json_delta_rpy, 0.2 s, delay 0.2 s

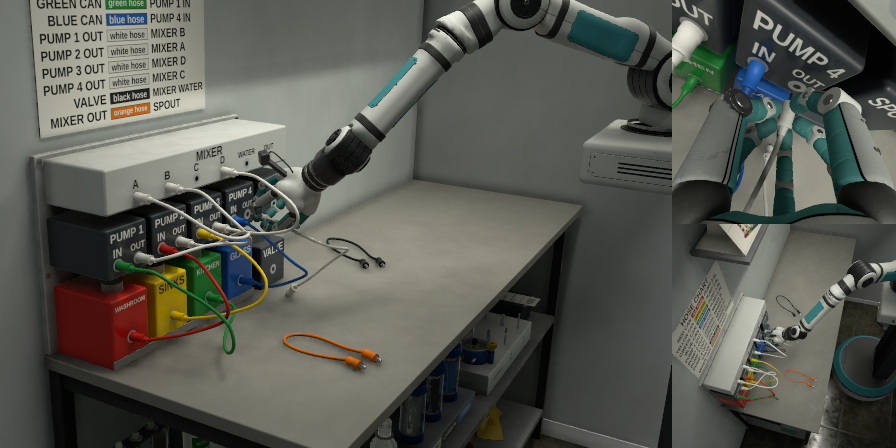R 738 391 188, 76 -4 -65, -29 -92 -27, 19, tips 0 -17 144, 21 -6 145, 10 14 144, -10 15 144, -15 -5 143. Base. Camera -110 1666 641, 45 -84 -29, -88 -48 3

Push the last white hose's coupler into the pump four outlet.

{"arm": {"position": {"x": 2.0, "y": 0.0, "z": 0.6}, "grip": 0.10, "thumb": {"thumb_x": 0.0, "thumb_y": 0.9, "thumb_z": 0.1}, "index": {"index_x": -1.2, "index_y": 0.0, "index_z": -0.5}, "ring": {"ring_x": 0.9, "ring_y": -1.0, "ring_z": -0.5}, "little": {"little_x": 1.4, "little_y": 0.6, "little_z": 0.3}}}
